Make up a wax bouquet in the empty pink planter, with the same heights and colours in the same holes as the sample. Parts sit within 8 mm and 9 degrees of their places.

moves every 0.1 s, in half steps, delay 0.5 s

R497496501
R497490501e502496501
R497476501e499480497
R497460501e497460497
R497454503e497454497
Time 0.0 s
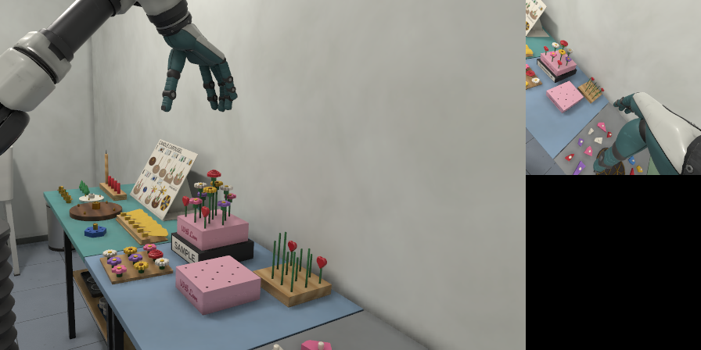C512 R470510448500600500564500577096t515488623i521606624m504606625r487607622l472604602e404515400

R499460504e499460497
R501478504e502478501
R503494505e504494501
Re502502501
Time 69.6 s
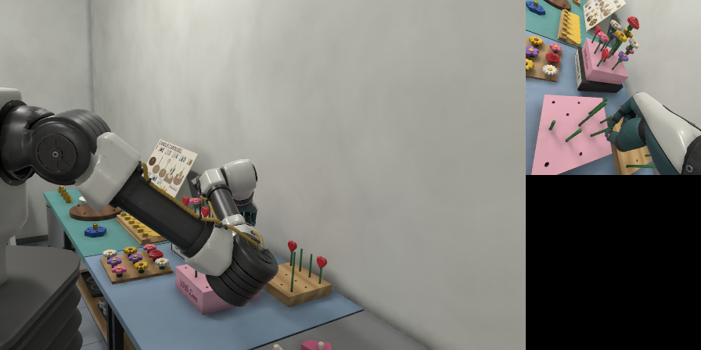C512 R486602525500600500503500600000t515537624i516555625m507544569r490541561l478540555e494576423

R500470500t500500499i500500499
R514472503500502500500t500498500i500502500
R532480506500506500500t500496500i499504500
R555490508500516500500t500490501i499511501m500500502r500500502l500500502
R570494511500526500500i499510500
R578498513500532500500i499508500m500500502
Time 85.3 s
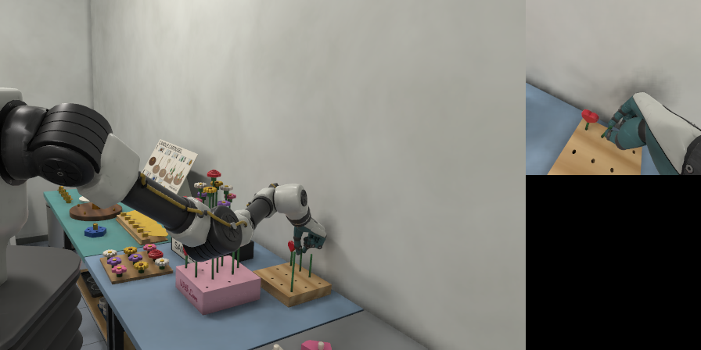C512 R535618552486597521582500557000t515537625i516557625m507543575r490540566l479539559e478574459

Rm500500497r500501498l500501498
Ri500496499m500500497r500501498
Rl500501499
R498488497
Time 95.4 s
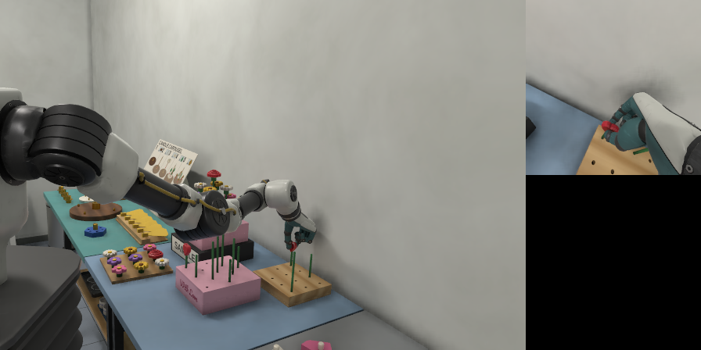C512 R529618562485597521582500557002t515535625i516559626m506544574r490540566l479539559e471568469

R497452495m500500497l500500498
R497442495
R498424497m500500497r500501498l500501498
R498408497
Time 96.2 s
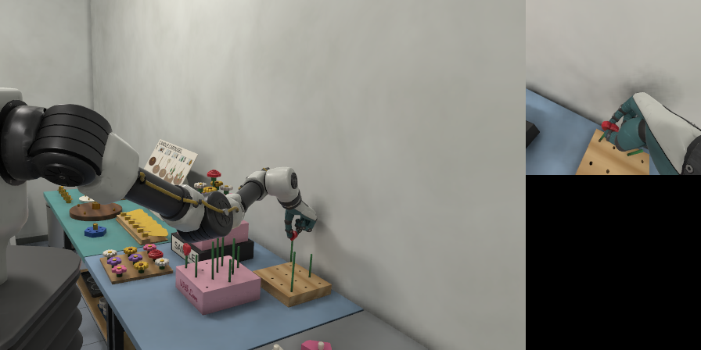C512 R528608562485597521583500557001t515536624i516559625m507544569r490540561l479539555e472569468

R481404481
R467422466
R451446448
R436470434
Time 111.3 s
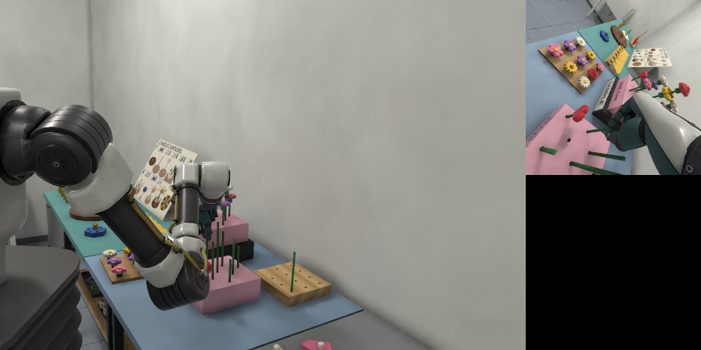C512 R466607541521597514444500583000t515538624i516556625m507544569r490541561l478540555e464593444

hold
Rt500501500i500499500
R497492499t499500500i500499500
R497478499t500498500i500502500
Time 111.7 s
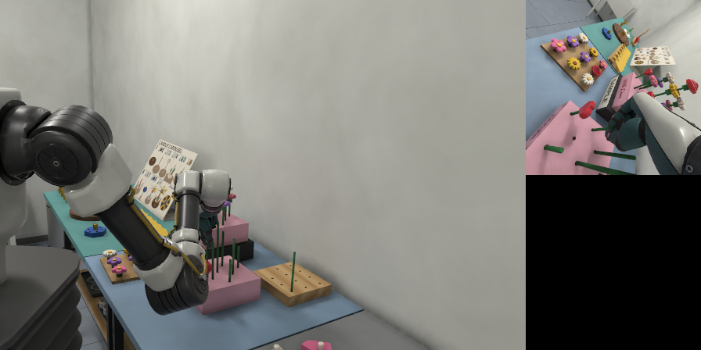C512 R467612540521597514444500583000t515537624i516556625m507544569r490541561l478540555e464594442

R497462499t500496500i499504500
R499442498
R501424497t500497500i499504500m500500501r500500501l500500501
R515414493498496501500t500498500m500500502r500500502l501499502
R532420487496494505500t500498500i500503500r500499503l501499503
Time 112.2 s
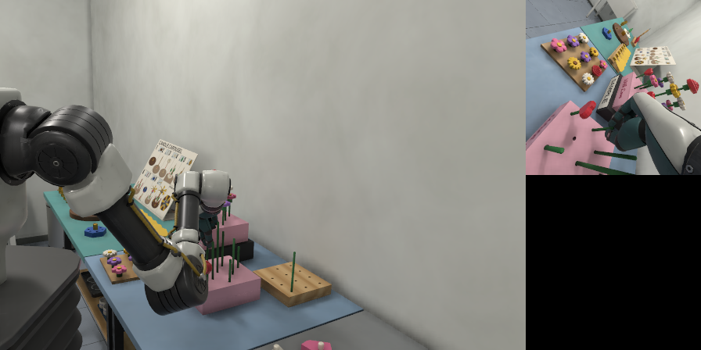C512 R467611540521597514444500583000t515536624i516556625m507544569r490541561l478540555e464594442

R558442480494492506500m499500502r500499503
R584466472492490510500m499500502r500500502l500500502
R598492468490490511500m500500502r500500502
R604510466492490510500m500500502l500500501
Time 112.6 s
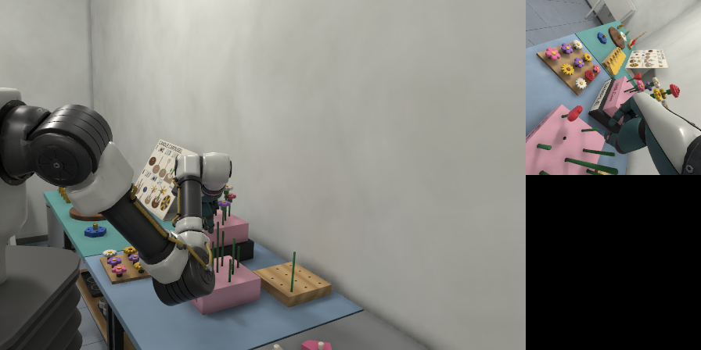C512 R467599540521597514444500583004t515533624i516560625m507544569r490541562l478540556e467591445

R604520466493490511500m500500502
R604524466491490512500
R603528469490488511500
R601528470492488510500
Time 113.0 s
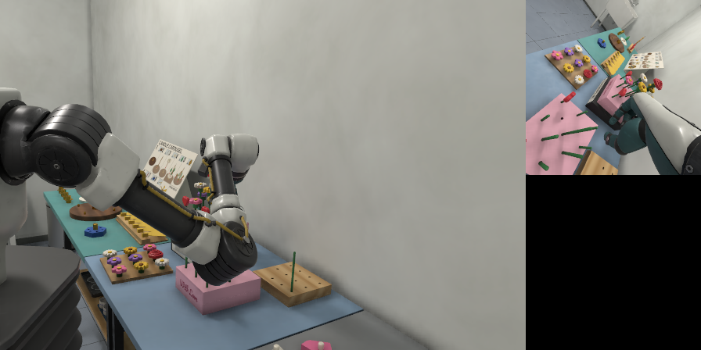C512 R482589536515598511439501579006t515532624i516562625m506544572r490540565l479539559e486577443

R593528471494490509500
R582528473494492506500
R555524478
R531516485
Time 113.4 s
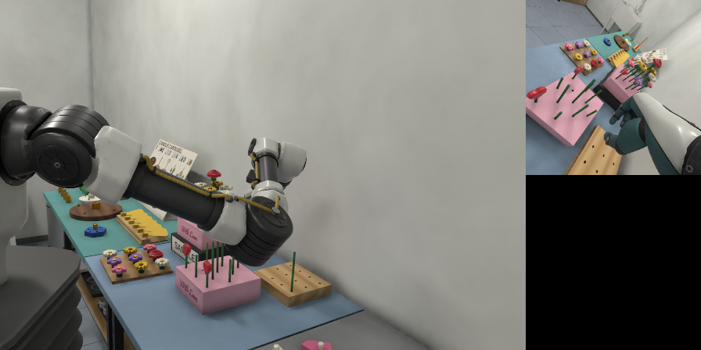C512 R505594528506600505433501574007t515531624i516563625m506544574r490540566l479539559e500562434

R513508490499500498500
hold
hold
hold
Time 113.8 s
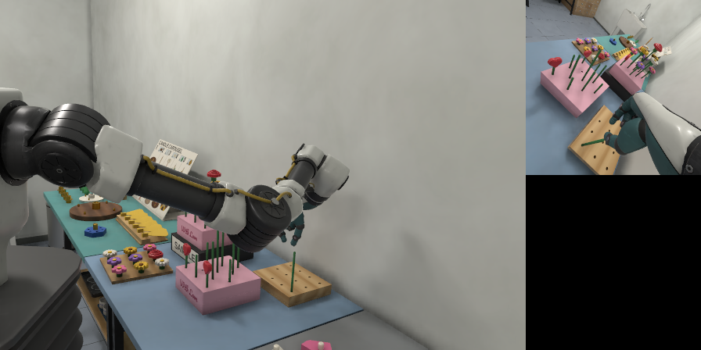C512 R524601523500600501428499569007t515531624i516563625m506544574r490540566l479539559e500559441

R496506498
R496518498t500503500i500496500
R496524498
R496518498t500503500i500496500
R498508497t500503500i500496500
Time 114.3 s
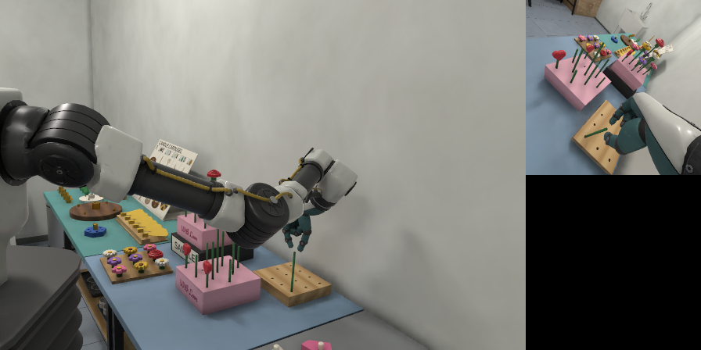C512 R527603521500600500428500569007t515531624i516563625m506544574r490540566l479539559e499558443

R498500497500500500500
Rt500499500i500499500
Rt500503499i500496499m500500498r500500498l500500499
R496496498t500501500i500499500m500499500r499500500l501500500
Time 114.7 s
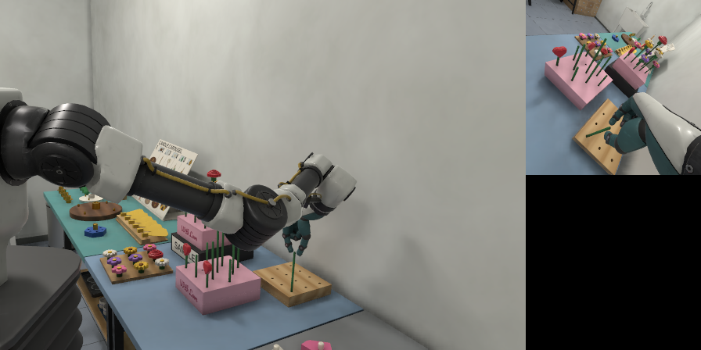C512 R527607522500600500428500569003t515533624i516560625m506544574r490540566l479539559e498560444

Rt500503499i500497499m500500498r500500498l500500499
Rm500500497r500500498l500500498
Ri500497499m500500497r500500497
Rm500500497l501501498
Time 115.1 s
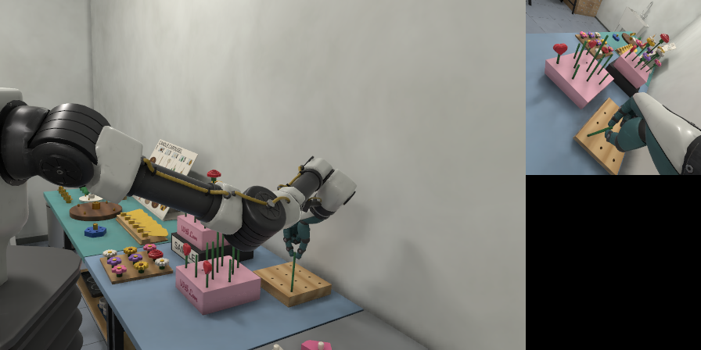C512 R527608521500600500428500569000t515535624i516556625m506544574r490540566l479539559e498560444

R495492491r500501498l501501498
R493486485m500500498
R494474487l500500499
R496464493
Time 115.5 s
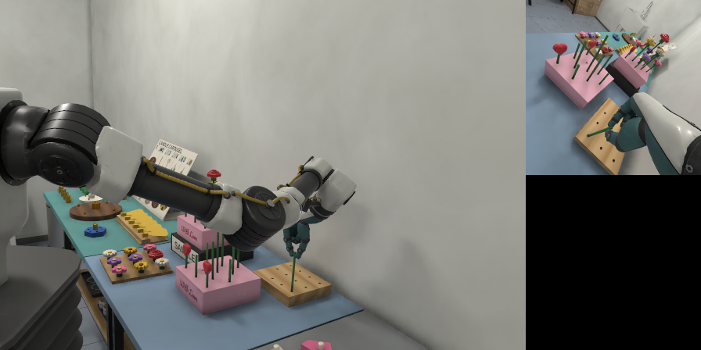C512 R527608522500600500428500569000t515537623i516555625m506544572r490540564l478539558e497560444

R495454496
R492442498
R475426501500502500500
R458414505500506500500
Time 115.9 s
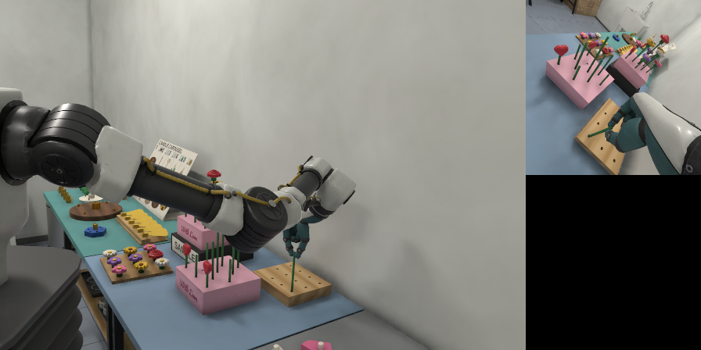C512 R526608521500600500428500569000t515536623i516555625m506544569r490541561l479540555e499560442

R440412506500508500500
R427414508500508500500
R421422509501508502500
R416426509501508502500
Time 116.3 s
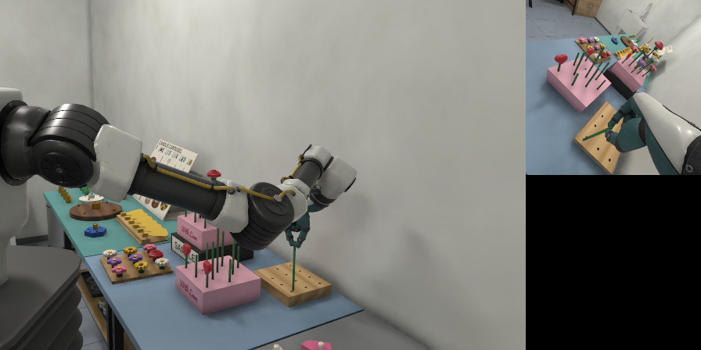C512 R526599520500600500428500569000t515536623i516554625m506544569r490541561l479540555e501557439

R415428510500508500500
R416428512500508500500
R414430513499510503500
R413430512499510503500
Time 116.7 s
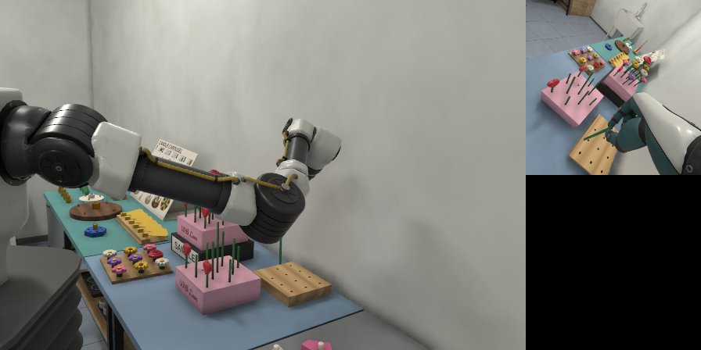C512 R514581522501600500431501572000t515536623i516555625m506544569r490541561l479540555e505551434

R411434513500508500500
R412440514500508500500
R416458512500508500500
R426482510500506500500
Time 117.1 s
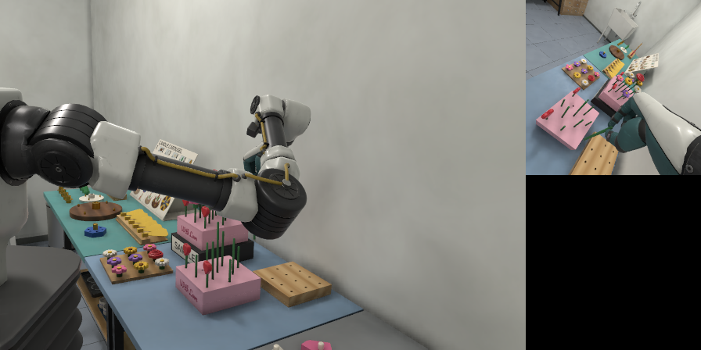C512 R497566524501600500436500577000t515536623i516554625m506544569r490541561l479540555e505550436

R445516506
R466548502500502500500
R483578499
R493596497
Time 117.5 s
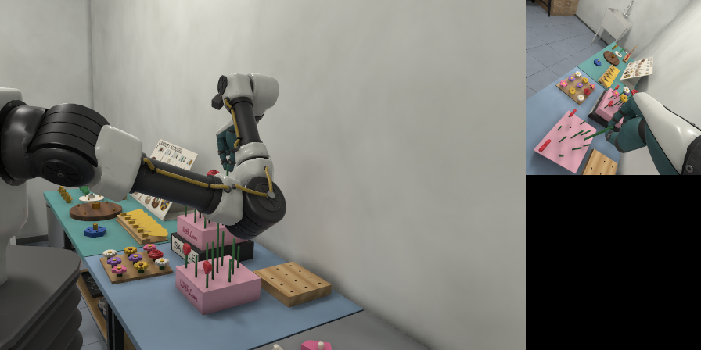C512 R478552527500600500441500581000t515536623i516554625m506544569r490541561l479540555e496557451

R499602498
R497604499
R496596500
R497584499
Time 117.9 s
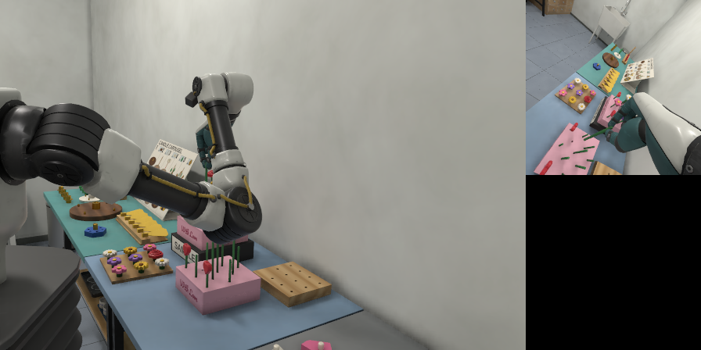C512 R466555529500600500444500583000t515536623i516554625m506544569r490541561l479540555e487565457

R499560498
R498538497
R498516497
R497502499
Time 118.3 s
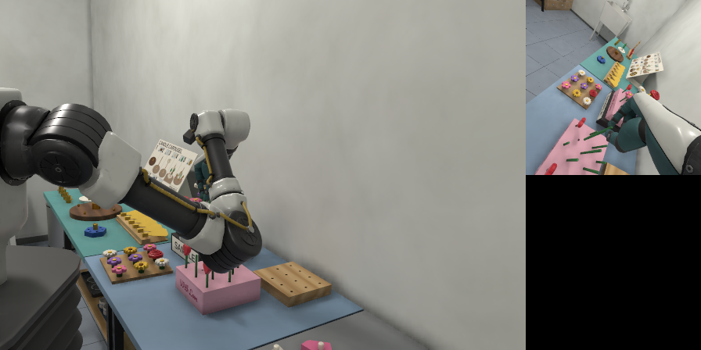C512 R466577529500600500444500583000t515537623i516554625m506544569r490541561l479540555e487574446

Rt501503500r500500499
R497496499
hold
R498498504
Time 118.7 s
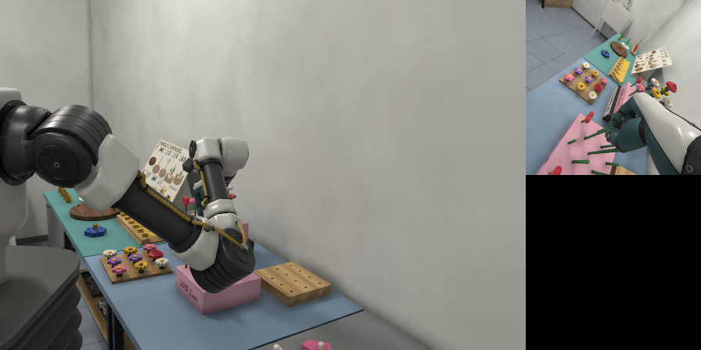C512 R466592529500600500444500583000t515537623i516554625m506544569r490541561l479540555e485580440

R496500512
R496500512
R495500508
hold
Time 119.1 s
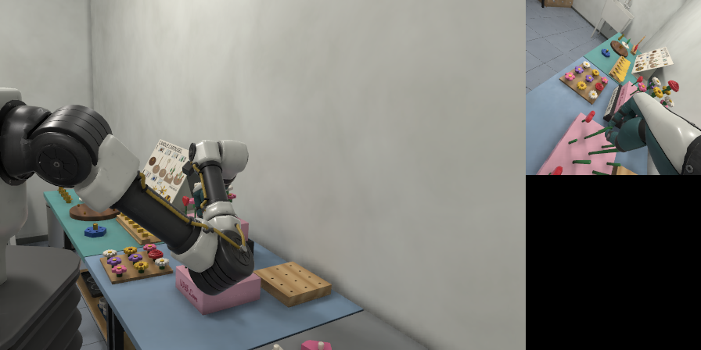C512 R466593529500600500444500583000t515537624i516555625m506544569r490541561l479540555e484581440

hold
hold
R500496496
R502496492
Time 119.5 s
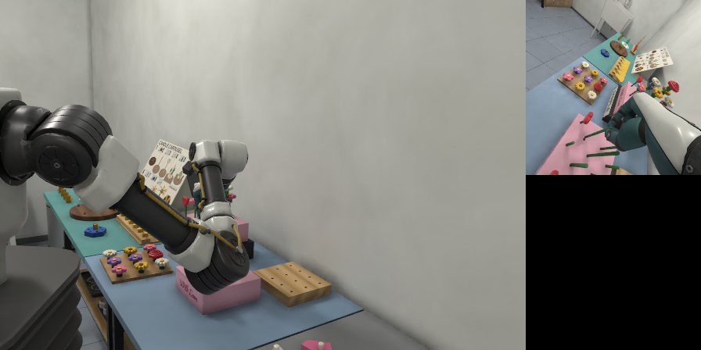C512 R465593531500600500444500583000t515537624i516555625m506544569r490541561l479540555e482582442

R502496492
hold
R500496496
hold
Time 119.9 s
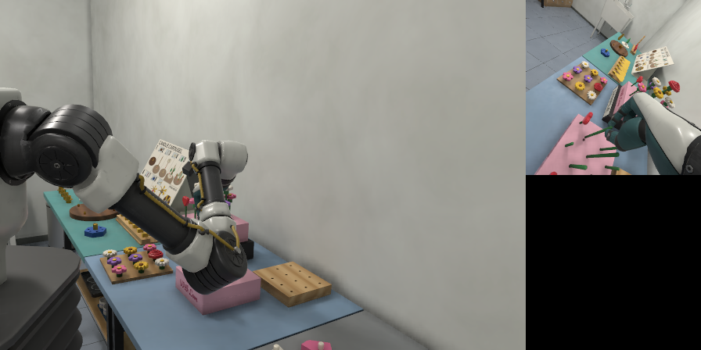C512 R465593532500600500444500583000t515537624i516555625m506544569r490541561l479540555e481582443

hold
R497498499
hold
R497504499
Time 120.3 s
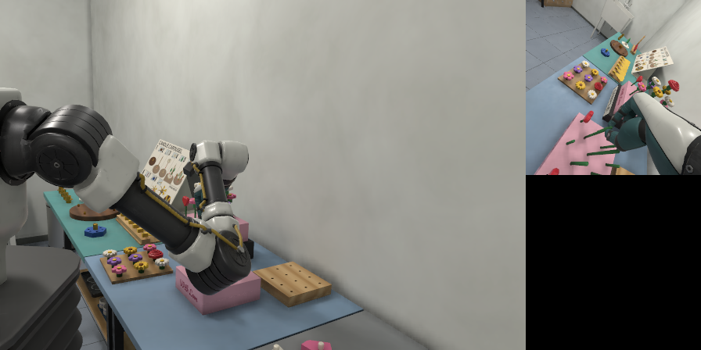C512 R466593531500600500444500583000t515537624i516555625m506544569r490541561l479540555e483581441

R497512499
R498516497
R497518495
R496520493
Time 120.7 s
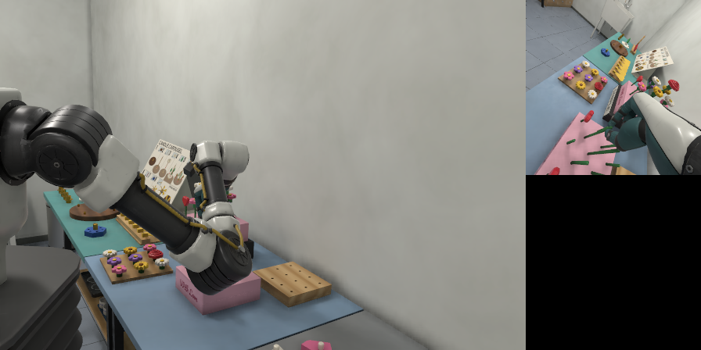C512 R466593530500600500444500583000t515537624i516555625m506544569r490541561l479540555e483581441

R496522493
R497518495
R496514498
R497506499
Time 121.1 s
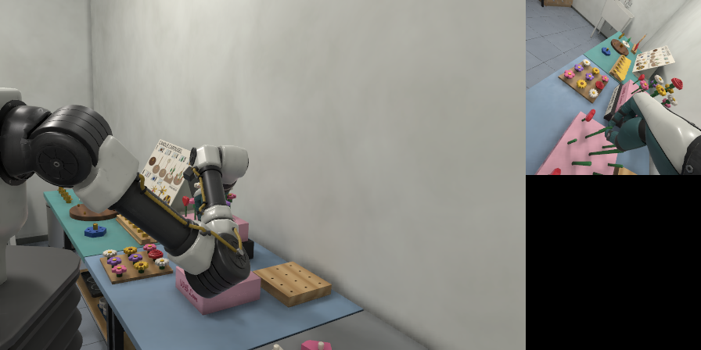C512 R466597530500600500444500583000t515537624i516555625m506544569r490541561l479540555e483583439

R497500499
hold
hold
hold
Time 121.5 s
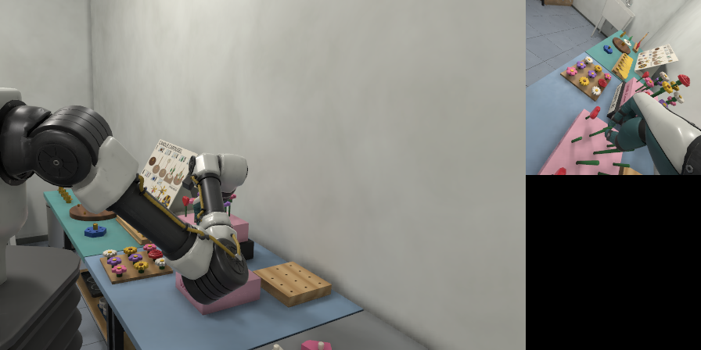C512 R466602529500600500444500583000t515537624i516555625m506544569r490541561l479540555e482584437

hold
R497498499
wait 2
Rt500502499
R497492499t500501500i500499500
R497480499t500499500i500501500
R497468499t500499500i500501500
R487468501500498500500t500497500i500503500
R472474503502496499500t500495500i499506500
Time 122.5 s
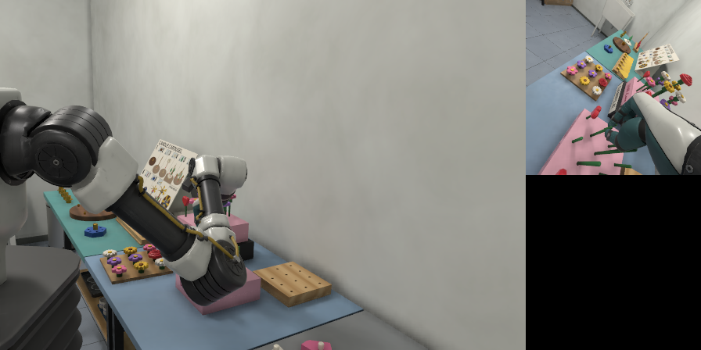C512 R465603529500600500444500583000t515537624i516555625m506544569r490541561l479540555e481585437

R449490506503486498500t500483500i499518500m500500502r500500502l500500502
R431506510505478497500t500481500i499522500m500499503r500499504l500499503
R420520512509470495500t500485500m500500505r500499504
R417528511510466494500r500500502l501499502
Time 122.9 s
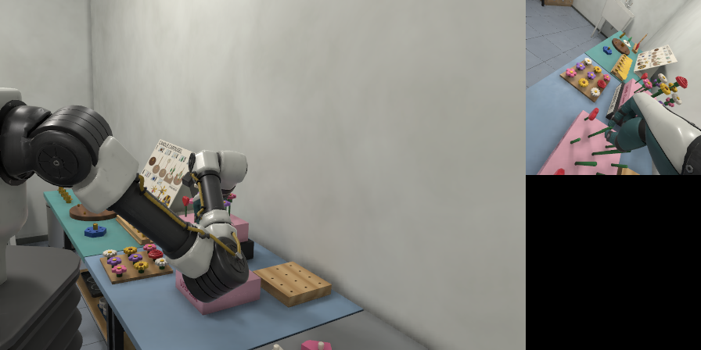C512 R465598530500600500444500583000t515536624i516556625m506544568r490541561l479540555e482583438

R417532511510464494500t500497500r500500502l501500502
R420532512509464495500
R421534509509464495500l500500501
R421534509510466494500
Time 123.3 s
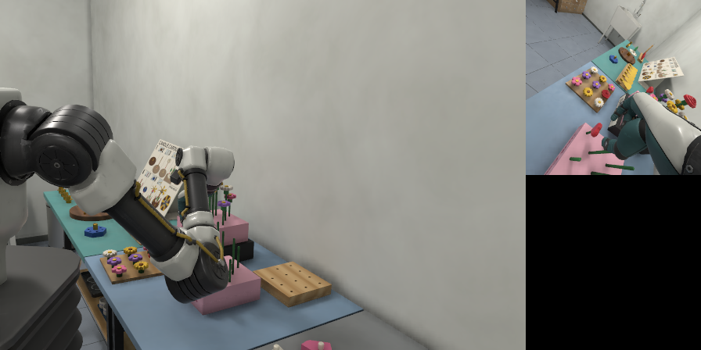C512 R452599532502600504432498573028t515517624i515577625m506543572r490540564l478539558e468590445

R421534509510464494500
R422534511510464494500
R422538511510464494500
R425540509509466495500
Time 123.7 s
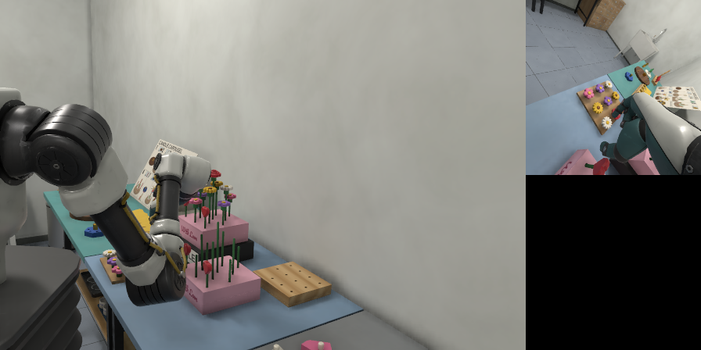C512 R437606535504599511416497555033t515514624i515580625m506544574r490540566l479539559e453595449

R431542507509470495500
R441544508507476496500
R461538505503486498500
R479528501
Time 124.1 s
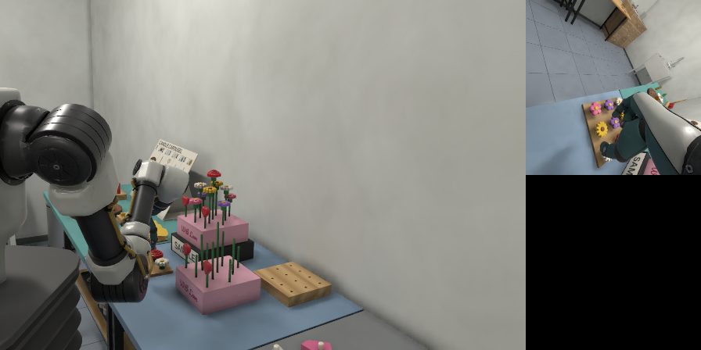C512 R420614538504598519405498531033t515514624i515580625m506544574r490540566l479539560e434597452

R492514498
R496502498503500501500
hold
hold
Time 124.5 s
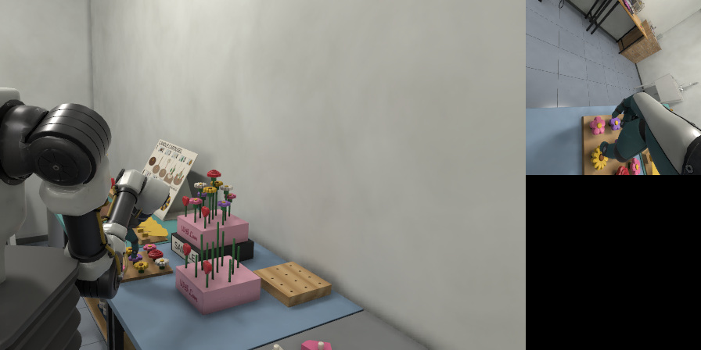C512 R406625540503597525400500510033t515514624i515580625m506544574r490540566l479539560e420596453

R499512498
R499528498t500505500i500495500
R501534497
R501528497t500505500i500495500
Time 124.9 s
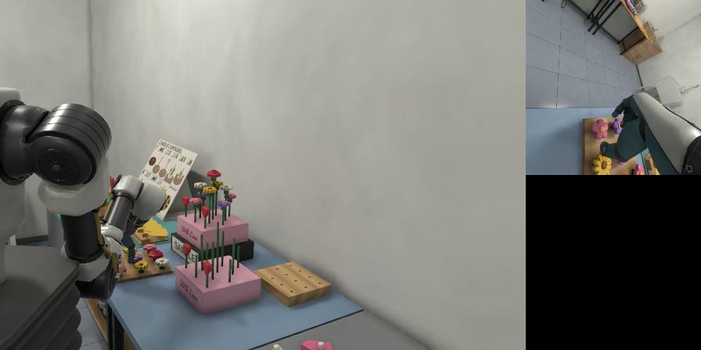C512 R405627540502597526400500509033t515514624i515580625m506544574r490540566l479539560e419596453

R499516498t500504500i500496500
Rt500504500i500496500
Ri500496500
Rt500504500i500496500
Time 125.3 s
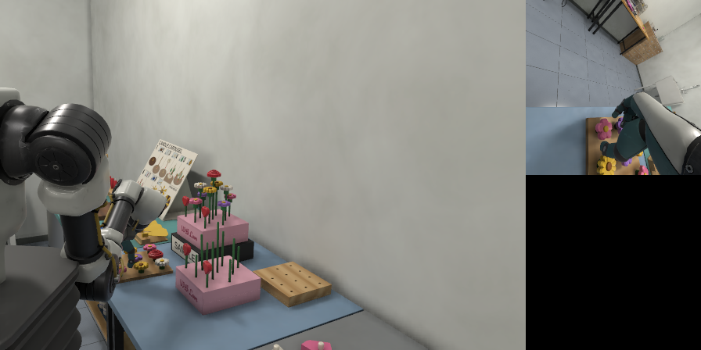C512 R405631540502597526400500509029t515516624i515577625m506544574r490540566l479539560e419597452

Rt500502500i500499500
Rt500506499i500495499m500500498r500500498l500501498
Ri501494499m500500497r500500497l501500497
Rt501507499i501492499m500500497l501500497
R499494498m500500497r500500497l501500497
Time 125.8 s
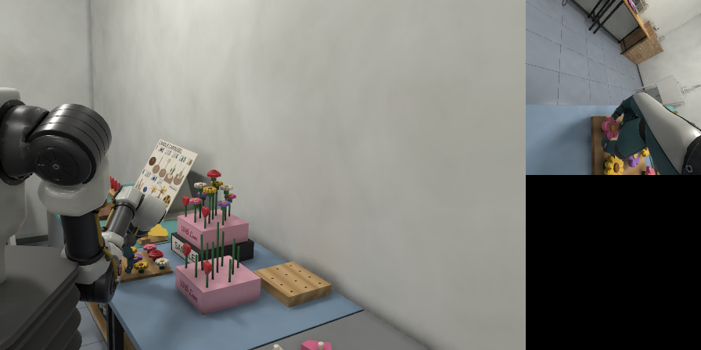C512 R405635540502597526400500509022t515521624i515572625m506544574r490540566l479539560e420597451

R499482498m500500497r500500497
R501468497t500507499m500500497r500500497l500500498
R514456492500506500500m500500497r500500497l500501498
R528452488500514500500
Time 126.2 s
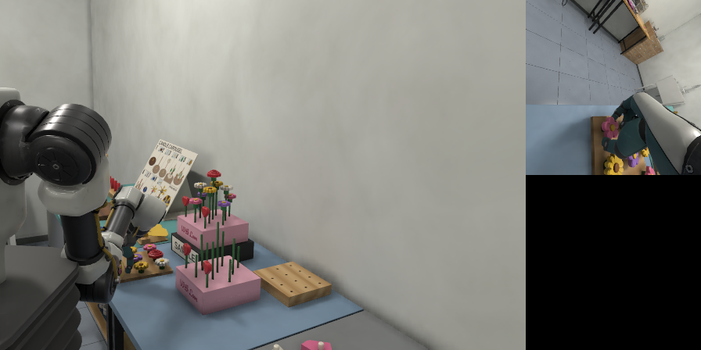C512 R405635540502597526400500509020t515522624i515571625m506544571r490540564l479539557e420597451

R539454483499524498500m500500497r499501498l500501499
R544458480500530500500
R547462478500534500500
R548466479500536500500
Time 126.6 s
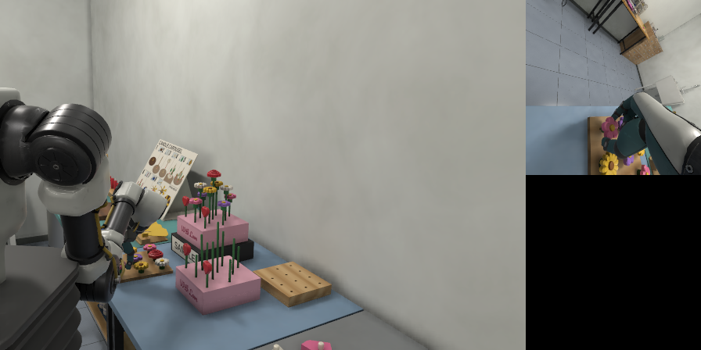C512 R405630540502596526401500510020t515522624i515571625m506544568r491540560l479539554e420597452

R548468479500536500500m500501500r500502499l500501499
R551468480499536498500
R553468479499536498500
R552470477500536500500
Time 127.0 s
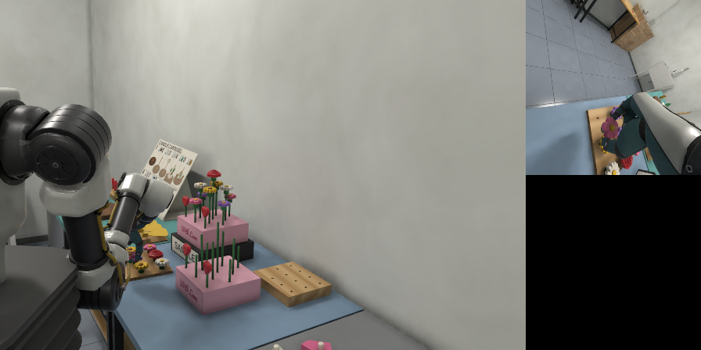C512 R415621536507597525404500529020t515522624i515571625m506544565r490541558l479541553e424599448

R552470477500536500500
R553470479500536500500
R551470480500536500500
R551472480499536498500
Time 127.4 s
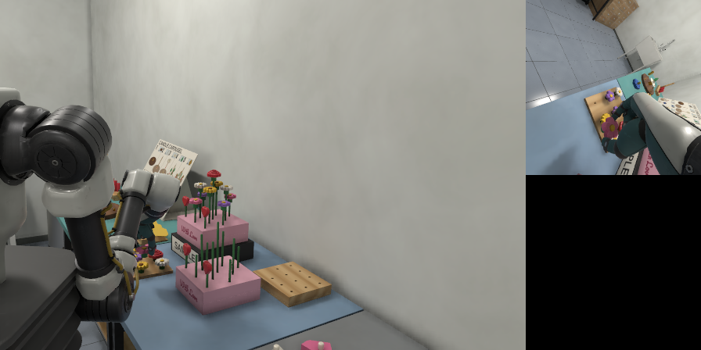C512 R426615532514597522415500553021t515522624i515571625m506545564r490542557l478542552e430602442

R553472479499538498500
R555472478500536500500
R555474478500534500500
R555478478499532498500
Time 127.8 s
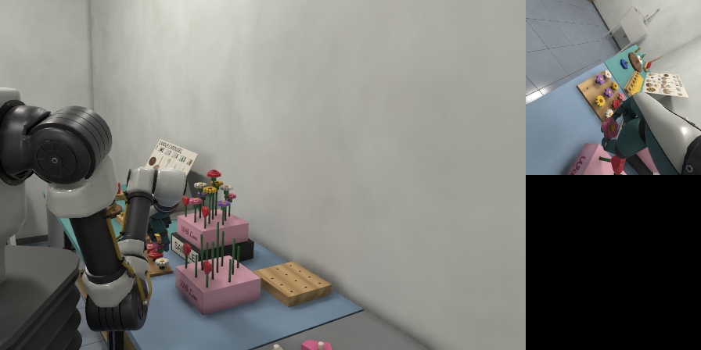C512 R438609527519597518433499574021t515522624i515571625m506545564r490542557l478542552e438603438

R553486479499526498500
R547496480500518500500
R531506485502510499500
R512514493
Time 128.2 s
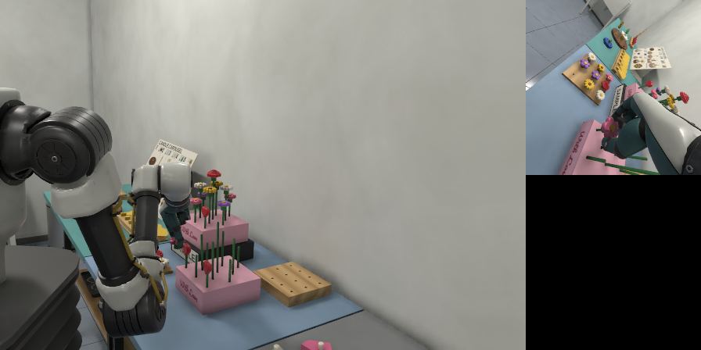C512 R450603523523597511455500589021t515522624i515571625m506545564r490542557l478542552e447603434

R501512497
R497502499499500498500
hold
hold
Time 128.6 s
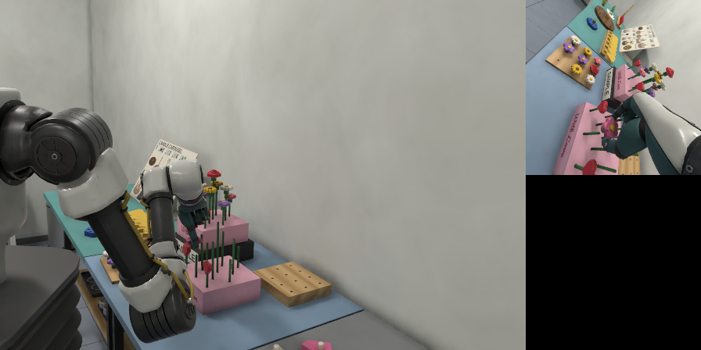C512 R462602518524597507472500596021t515522624i515571625m506545564r490542557l478542552e463599427

R498498501
R498502501
R498506504
R497508502
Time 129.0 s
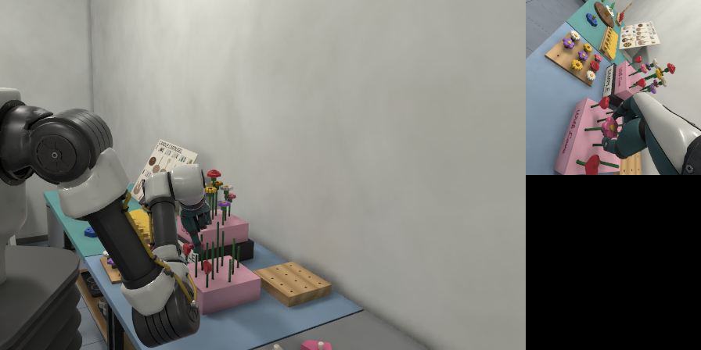C512 R463604518525597507472500596021t515522624i515571625m506545564r490542557l478542552e463600426

R496508500
R497508499
R499508498
R499510498
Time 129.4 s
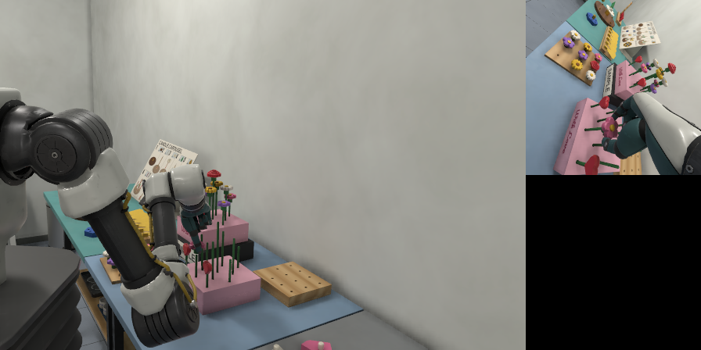C512 R463605518525597507472500596021t515522624i515571625m506545564r490542557l478542552e462600426

R499508498
R497506499
R497502499
hold
